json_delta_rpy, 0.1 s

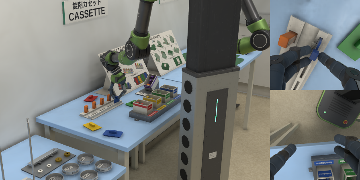R 222 -229 153, 0 1 -100, -49 87 1, 68, tips 0 -43 145, 12 42 147, -12 42 147. L 464 214 56, 6 7 -100, -66 -74 -9, 11, tips 0 13 146, 12 -15 146, -12 -15 146. Base. Camera -1414 1069 860, 83 -43 -35, -46 -89 0

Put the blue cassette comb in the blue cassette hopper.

{"left": {"position": {"x": -0.1, "y": -0.2, "z": 3.3}, "grip": 0.02, "thumb": {"thumb_x": 0.0, "thumb_y": -1.5, "thumb_z": 0.0}, "index": {"index_x": 0.0, "index_y": 1.8, "index_z": 0.0}, "middle": {"middle_x": 0.0, "middle_y": 1.1, "middle_z": 0.0}}}
